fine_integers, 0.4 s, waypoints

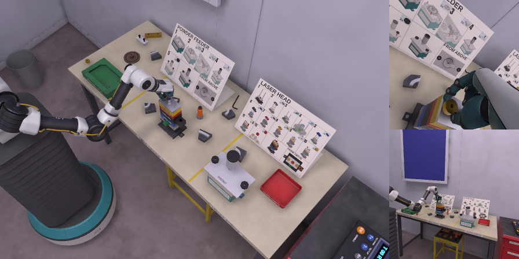R 596 -378 227, 0 0 -100, 99 -13 0, 2, tips 2 34 124, 29 57 125, 6 45 70, -10 42 62, -21 40 56. Base. Camera -19 -1217 1503, 38 39 -84, 72 -70 0
59633,-37777,22671,-23647,-20675,-63,152,240,3441,12420,2906,5727,12539,613,4457,7018,-986,4217,6208,-2115,4049,5649,0,0,0

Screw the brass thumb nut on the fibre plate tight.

59654,-37811,22686,-23659,-20697,79,0,1538,4173,12190,2111,4908,12133,611,4451,7021,-991,4209,6108,-2079,4054,5664,54,-39,0
